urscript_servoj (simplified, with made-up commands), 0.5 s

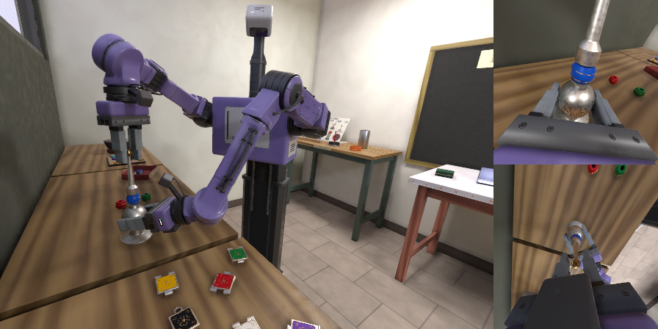R joints 121 13 63 65 92 105 -81, 585 -73 214, 0 0 -100, -100 -2 0, 28. L joints 114 -7 15 83 123 -62 43, 587 -78 54, 30 -92 -26, -95 -31 0, 59. Torso joints 724. Base. Camera 913 399 343, -86 -43 -26, -46 89 4
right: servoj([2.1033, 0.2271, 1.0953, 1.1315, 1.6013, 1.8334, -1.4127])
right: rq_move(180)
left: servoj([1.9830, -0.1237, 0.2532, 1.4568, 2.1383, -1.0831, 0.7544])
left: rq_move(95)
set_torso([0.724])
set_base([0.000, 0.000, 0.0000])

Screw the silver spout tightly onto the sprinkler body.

right: servoj([2.0974, 0.2332, 1.1089, 1.1358, 1.5871, 1.8403, -2.6553])
left: servoj([1.9849, -0.1225, 0.2539, 1.4598, 2.1396, -1.0845, 0.7527])
left: rq_move(122)
set_base([0.000, 0.000, 0.0003])
